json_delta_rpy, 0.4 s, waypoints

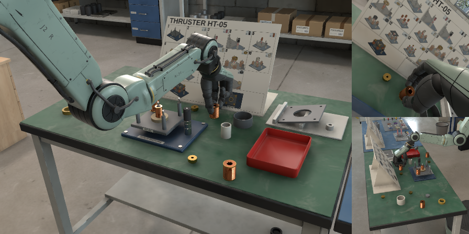R 716 79 41, 0 0 -100, 97 26 0, 24, tips 20 34 149, 31 77 150, 8 78 150, -13 49 76. Base. Camera -88 -589 565, 61 64 -47, 71 -71 -5

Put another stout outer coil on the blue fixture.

{"arm": {"position": {"x": -3.3, "y": 0.9, "z": 14.5}, "grip": 0.08, "thumb": {"thumb_x": 0.7, "thumb_y": 10.8, "thumb_z": -2.3}, "index": {"index_x": -0.1, "index_y": -4.3, "index_z": -1.1}, "middle": {"middle_x": -0.1, "middle_y": -4.3, "middle_z": -1.3}, "ring": {"ring_x": 0.0, "ring_y": 1.1, "ring_z": -5.0}}}
